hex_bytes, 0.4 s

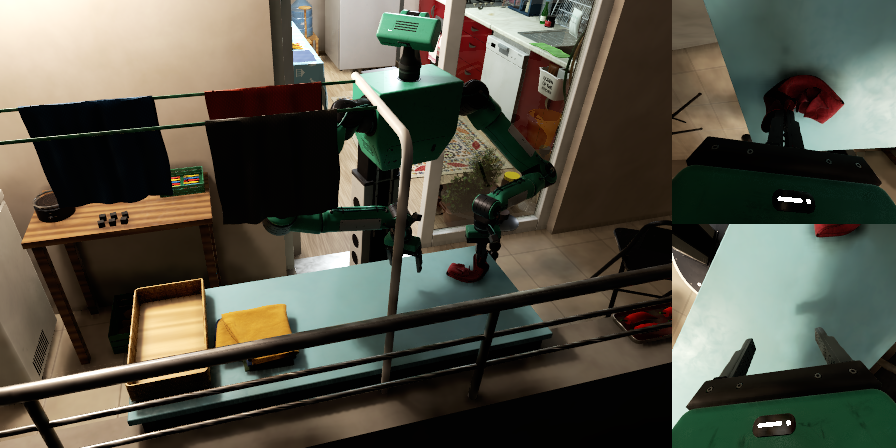R 241 1096 1314, 19 98 6, 85 -13 -52, 89. L 518 1127 1403, 7 100 0, -100 7 7, 3. Base. Camera 2013, 0 58 82, 100 -1 0

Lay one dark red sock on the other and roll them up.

8008008008008008003107F89417E69C68338DBFFF800800800
